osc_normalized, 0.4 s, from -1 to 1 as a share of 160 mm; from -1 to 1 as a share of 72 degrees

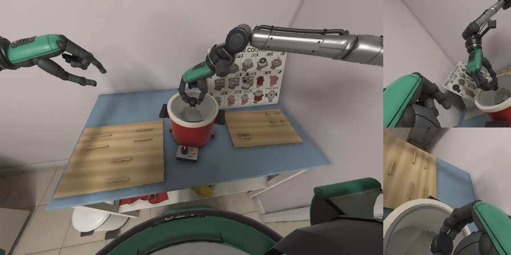R 461 -77 210, 0 0 -100, 43 90 0, 27, tips 18 26 124, 23 68 125, 6 67 125, -10 43 56, -22 42 51. L 459 189 325, 21 -55 -81, -27 76 -59, 17, tips 15 -25 124, 15 -69 125, 7 -44 74, -10 -40 66, -22 -39 59. Base. Head -9 48. Camera 103 -12 510, 61 -10 -79, -16 -99 1

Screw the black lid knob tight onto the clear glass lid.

[-0.008, 0.007, 0.001, 0.000, -0.002, 0.001, 0.75, 0.000, 0.000, 0.000, 0.000, 0.000, 0.000, 0.000, 0.000, 0.000, 0.000, 0.000, 0.000, 0.000, 0.000, 0.000, 0.000, 0.000, 0.000, 0.000, 0.000, 0.000, 0.66, 0.000, 0.000, 0.000, 0.000, 0.000, 0.000, 0.000, 0.000, 0.000, 0.000, 0.000, 0.000, 0.000, 0.000, 0.000, 0.000, 0.000, 0.000, 0.000, 0.000]
